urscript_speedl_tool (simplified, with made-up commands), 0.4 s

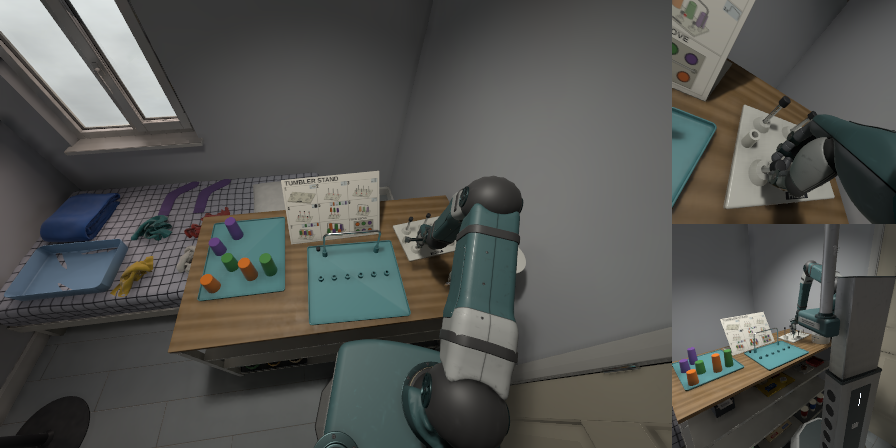R 356 874 565, 0 100 0, 31 0 95, 10, tips 15 32 124, 24 57 126, 6 57 125. Base. Camera 959, 0 79 61, 100 0 0

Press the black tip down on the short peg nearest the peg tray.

speedl(in_tool([0.001, -0.017, -0.007, 0.00, 0.00, 0.00]), a=5)
rq_move(255)
set_thumb([0.000, 0.000, 0.000])
set_index([0.000, 0.000, 0.000])
set_middle([0.000, 0.000, 0.000])
set_base([0.000, 0.000, 0.000])
